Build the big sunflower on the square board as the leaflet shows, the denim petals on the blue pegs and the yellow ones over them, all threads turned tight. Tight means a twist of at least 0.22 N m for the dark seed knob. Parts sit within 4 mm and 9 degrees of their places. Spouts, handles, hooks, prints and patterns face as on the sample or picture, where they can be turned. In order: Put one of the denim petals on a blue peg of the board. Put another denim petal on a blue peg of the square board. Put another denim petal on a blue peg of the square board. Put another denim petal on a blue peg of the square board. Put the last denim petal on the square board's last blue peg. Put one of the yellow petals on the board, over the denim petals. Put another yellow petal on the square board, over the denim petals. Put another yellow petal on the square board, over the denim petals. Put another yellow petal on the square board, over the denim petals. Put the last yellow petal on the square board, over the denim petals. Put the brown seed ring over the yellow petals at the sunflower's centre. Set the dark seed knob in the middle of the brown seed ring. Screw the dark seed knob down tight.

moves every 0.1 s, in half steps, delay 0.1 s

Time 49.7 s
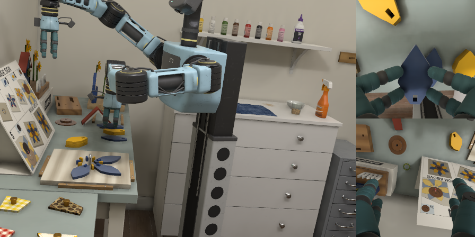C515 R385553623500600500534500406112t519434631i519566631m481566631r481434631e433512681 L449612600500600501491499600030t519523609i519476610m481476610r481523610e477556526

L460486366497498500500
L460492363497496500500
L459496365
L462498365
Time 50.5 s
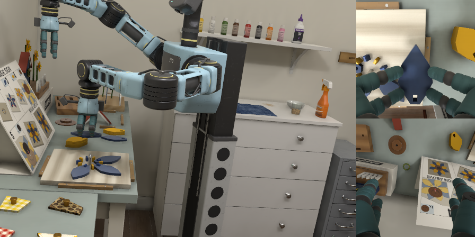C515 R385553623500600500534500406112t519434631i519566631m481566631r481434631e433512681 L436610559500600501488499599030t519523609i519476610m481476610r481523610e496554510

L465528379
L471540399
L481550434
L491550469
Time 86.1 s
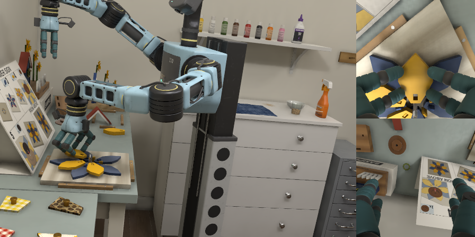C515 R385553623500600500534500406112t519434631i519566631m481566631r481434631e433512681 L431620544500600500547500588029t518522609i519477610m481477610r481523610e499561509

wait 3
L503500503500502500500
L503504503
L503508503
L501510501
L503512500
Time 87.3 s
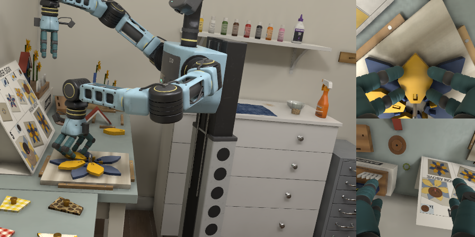C515 R385553623500600500534500406112t519434631i519566631m481566631r481434631e433512681 L431623544500600500548500588029t518522609i519477610m481477610r481523610e499562509

hold
Lt500497499i500504498m500505498r500496498
L501500501500500500500t500500499i500499500m500500501r500499500
Lt500502500i500498500m500498500r500502500
Lt500503500
Li500498500m500498500
hold
L501488501t500504504i500495504m500494504r500505504
L503472503m500495504
L506452520500496500500t500503503i500497503m500497503r500504503
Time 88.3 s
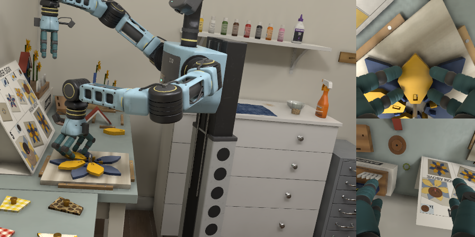C515 R385553623500600500534500406112t519434631i519566631m481566631r481434631e433512681 L431622544500600500548500588037t518527611i519473611m481473611r481526611e499562509

L513438552500488500500
L519440586500480500500
L525450614500474500500
L528466631500470500500
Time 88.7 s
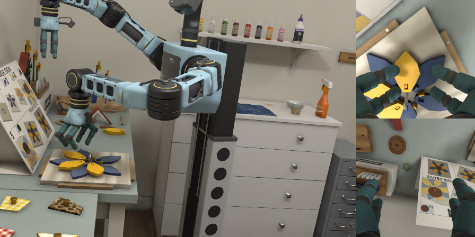C515 R385553623500600500534500406112t519434631i519566631m481566631r481434631e433512681 L432614551500600500543500590041t518529613i519471613m481471613r481529613e497560510

L531478637501468499500
L531486640501466499500
L533492641501466499500
L533496641501466499500
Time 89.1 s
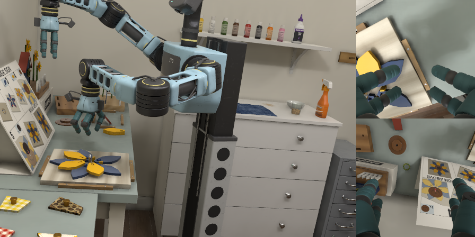C515 R385553623500600500534500406112t519434631i519566631m481566631r481434631e433512681 L437609575500600500525500597041t518529613i519471613m481471613r481529613e485560518

L533498641500466500500
L533500641501466501500
L533502641501466501500
L534506640503468500500
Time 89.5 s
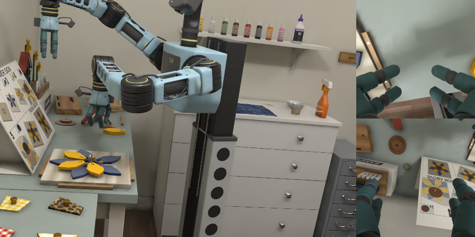C515 R385553623500600500534500406112t519434631i519566631m481566631r481434631e433512681 L442609598500600499506501600041t518529613i519471613m481471613r481529613e474562532

L533510638501468499500
L533516635501468499500
L533526630501468501500
L528536609501474501500
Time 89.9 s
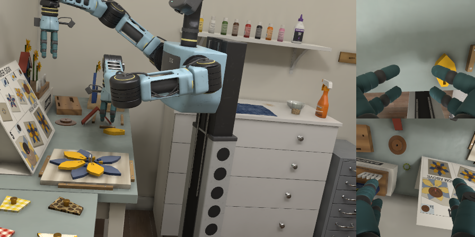C515 R385553623500600500534500406112t519434631i519566631m481566631r481434631e433512681 L447611620501600499488501599041t518529613i519471613m481471613r481529613e466564550

L521542576501482501500
L512536542503490500500
L506522520
L503510506
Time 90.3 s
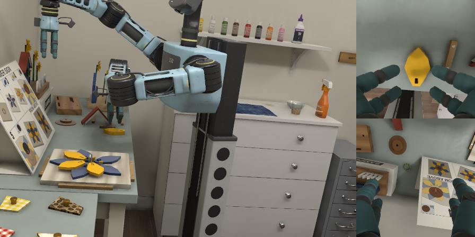C515 R385553623500600500534500406112t519434631i519566631m481566631r481434631e433512681 L450617633500600499477501597041t518529613i519471613m481471613r481529613e465567559

hold
hold
hold
L503502497
L501514496499504501500
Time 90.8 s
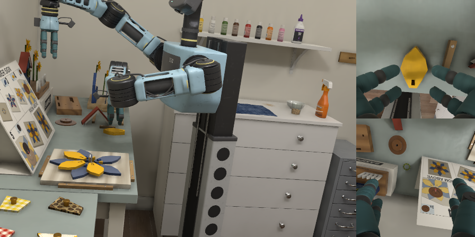C515 R385553623500600500534500406112t519434631i519566631m481566631r481434631e433512681 L450618634500600500477500597041t518529613i519471613m481471613r481529613e465567559

L501528493499510501500
L500538494
L501540496501508501500
L503534497
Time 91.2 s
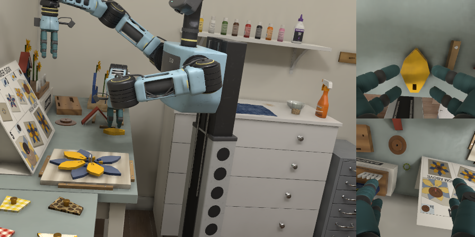C515 R385553623500600500534500406112t519434631i519566631m481566631r481434631e433512681 L450623633500600499481500598041t518529613i519471613m481471613r481529613e465569558

L503524497t500497497i500503497m500503497r500497497
L503512497500500500500t500491496i500509496m500508496r500491496
L503504500m500508496
Lt500491498i500509498m500509498r500491498
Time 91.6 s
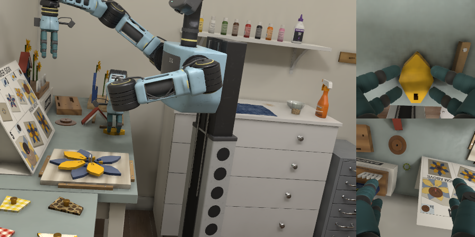C515 R385553623500600500534500406112t519434631i519566631m481566631r481434631e433512681 L450627633500600500482500598032t518524610i519476611m481475611r481525611e466570558

Lt500502500i500499500m500499500r500501500
Lt500501499i500502499m500502499r500498499
Lt500499498i500504497m500504497r500497497
Lt500495497i500508495m500508495r500492495
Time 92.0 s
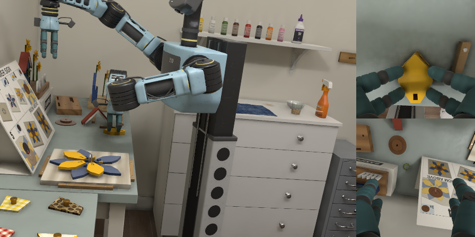C515 R385553623500600500534500406112t519434631i519566631m481566631r481434631e433512681 L450627633500600500482500598029t518523609i519477610m481477610r481523610e466570558

Lt500494497m500508495
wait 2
L503482497
L503460491500506500500
L501432465500524500500
L501418431500548500500
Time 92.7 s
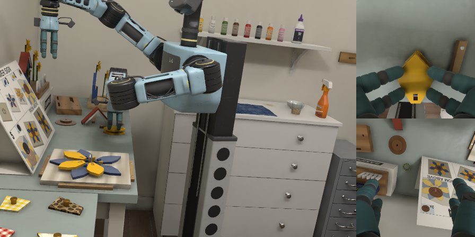C515 R385553623500600500534500406112t519434631i519566631m481566631r481434631e433512681 L450622631500600500486500599029t518522609i519477610m481477610r481523610e465568556

L500424394500572500500
L500440366500590500500
L500460352499600501500
L500474349499604501500
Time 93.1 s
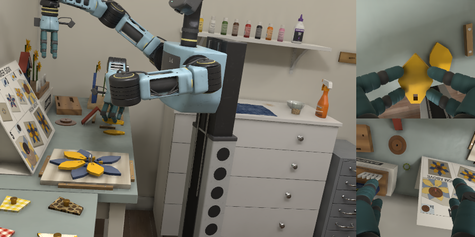C515 R385553623500600500534500406112t519434631i519566631m481566631r481434631e433512681 L449611613499600501530499595029t518522609i519477610m481477610r481523610e470561539

L500486349497606500500
L500494349497606500500
L500498349497606500500
L501502347499606499500
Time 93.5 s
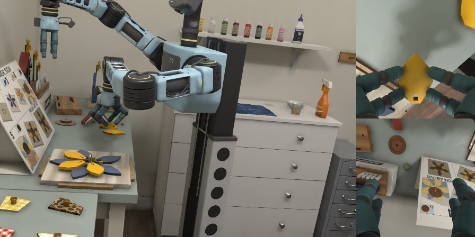C515 R385553623500600500534500406112t519434631i519566631m481566631r481434631e433512681 L449609588499600501578500562029t518522609i519477610m481477610r481523610e484558520

L500506346499604499500
L500510349497604500500
L500524357497598500500
L500536371497588500500
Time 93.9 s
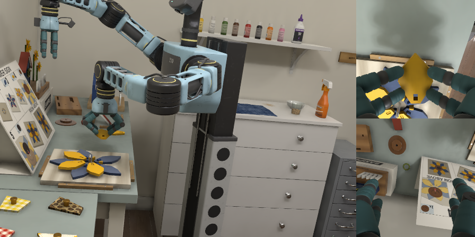C515 R385553623500600500534500406112t519434631i519566631m481566631r481434631e433512681 L449611564500600501600500509029t518522609i519477610m481477610r481523610e501557508

L500550411497562500500
L501554450
L503542483
hold
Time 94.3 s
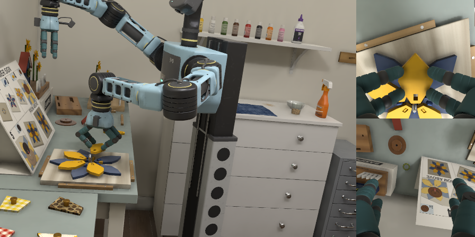C515 R385553623500600500534500406112t519434631i519566631m481566631r481434631e433512681 L448619553500600501598500482029t518522609i519477610m481477610r481523610e508558505

hold
hold
L501500501
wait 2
L500500503500502500500
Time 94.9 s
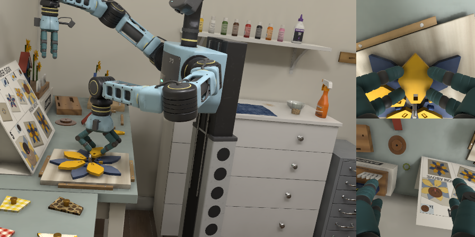C515 R385553623500600500534500406112t519434631i519566631m481566631r481434631e433512681 L448620553500600500598500482029t518522609i519477610m481477610r481523610e508559505

L500502503499504499500
L501508501
L501512501
L501514501
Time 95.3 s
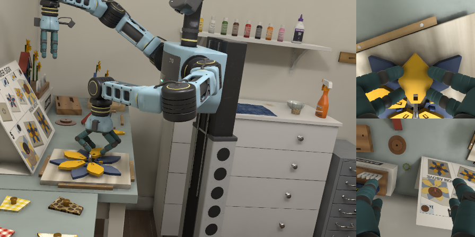C515 R385553623500600500534500406112t519434631i519566631m481566631r481434631e433512681 L448621553501600500598499481029t518522609i519477610m481477610r481523610e508559505

L501512501
hold
hold
hold
Lt500497499i500504498m500504498r500496498
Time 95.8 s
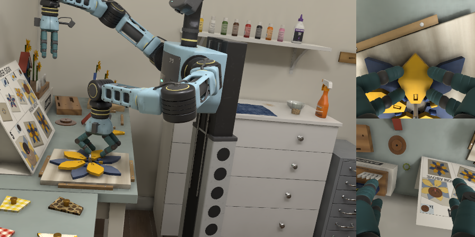C515 R385553623500600500534500406112t519434631i519566631m481566631r481434631e433512681 L448623553501600500598499481029t518523609i519477609m481477610r481523610e507560505

Lt500500501i500501500m500501500r500500501
Lt500502500i500498500m500498500r500502500
hold
Lt500502500r500502500
hold
L501490501t500504504i500494504m500495504r500505504
L501472504
L502452524500484503500i500496503m500497503
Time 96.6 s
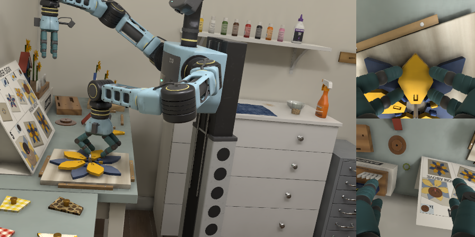C515 R385553623500600500534500406112t519434631i519566631m481566631r481434631e433512681 L448623553501600500598499481034t518525610i519475610m481475610r481525610e507560505

L502438558500460500500i500499501r500501501
L503438595500434500500t500501500
L503450623500416500500
L504466639500406500500
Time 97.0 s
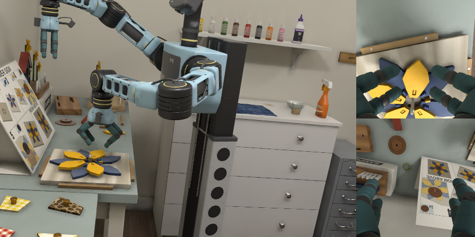C515 R385553623500600500534500406112t519434631i519566631m481566631r481434631e433512681 L448613562500600500600500504041t518529613i519471613m481471613r481529613e500558508

L506480646500400500500
L507488647503398500500
L507494647501396501500
L506498648503396500500
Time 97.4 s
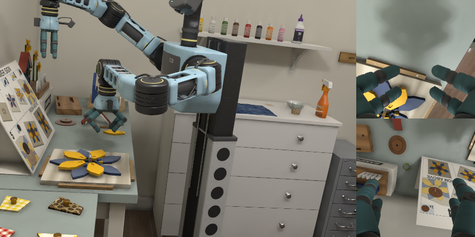C515 R385553623500600500534500406112t519434631i519566631m481566631r481434631e433512681 L449610582500600499587500550041t518529613i519471613m481472613r481529613e487559517

L505504647501396501500
L505510647503396500500
L505518647501396501500
L506532643501400501500
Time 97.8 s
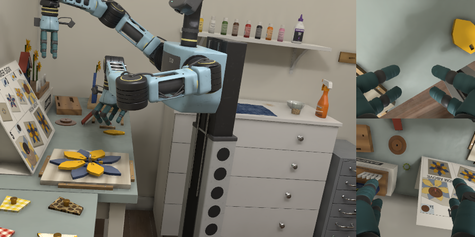C515 R385553623500600500534500406112t519434631i519566631m481566631r481434631e433512681 L449610609501600499539500592041t518529613i519471613m481472613r481529613e470563539

L506550631501408501500
L506560606501426501500
L504562571501450501500
L503550537503472503500
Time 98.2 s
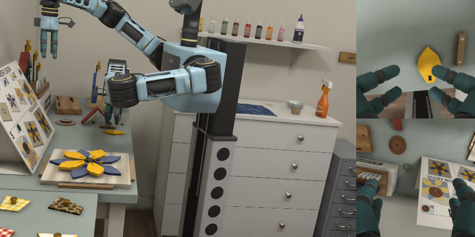C515 R385553623500600500534500406112t519434631i519566631m481566631r481434631e433512681 L450617628501600499495501600041t518529613i519471613m481472613r481529613e465567554

L502532513
hold
hold
hold
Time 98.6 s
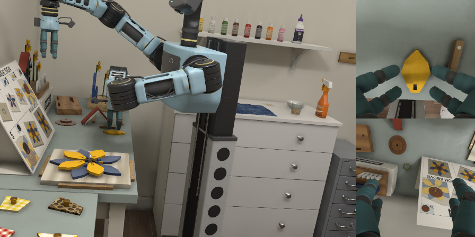C515 R385553623500600500534500406112t519434631i519566631m481566631r481434631e433512681 L450623633500600500482500598041t518529613i519471613m481472613r481529613e466570558

L501500499500500500500
hold
L503508500500502500500
L503518500500506500500
L503526500
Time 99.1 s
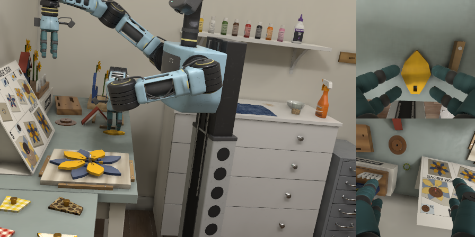C515 R385553623500600500534500406112t519434631i519566631m481566631r481434631e433512681 L450625633500600500483500599041t518529613i519471613m481472613r481529613e466570558

L503526500
L503520500
L503514500t500497497i500503497m500503497r500497497
Lt500491496i500509496m500508496r500491496
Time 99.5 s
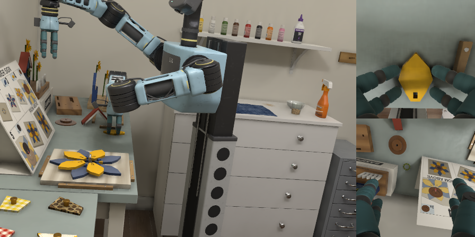C515 R385553623500600500534500406112t519434631i519566631m481566631r481434631e433512681 L450628633500600500485500599040t518528612i519472612m481472613r481528613e466572558

Lt500491497m500509497
Lt500491498i500509498m500509498r500491498
Lt500498499i500503498m500503498r500497498
Lt500496497i500506496m500506496r500495496
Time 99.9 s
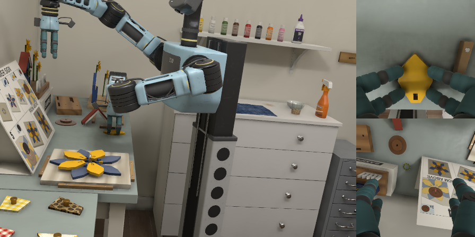C515 R385553623500600500534500406112t519434631i519566631m481566631r481434631e433512681 L450628633500600500485500599029t518522610i519477610m481477611r481523610e466572558

Lt500495496i500508495m500508495r500494495
Lr500493495
hold
Li500508496
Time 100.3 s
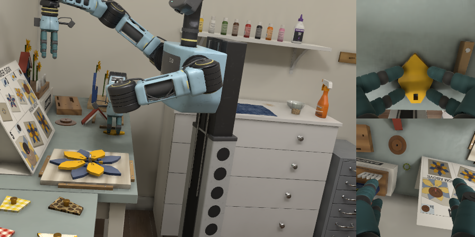C515 R385553623500600500534500406112t519434631i519566631m481566631r481434631e433512681 L450629633500600500485500599029t518522609i519477609m481477610r481523609e466572558

hold
hold
L503482497
L504460493500494500500
L505430472500474500500
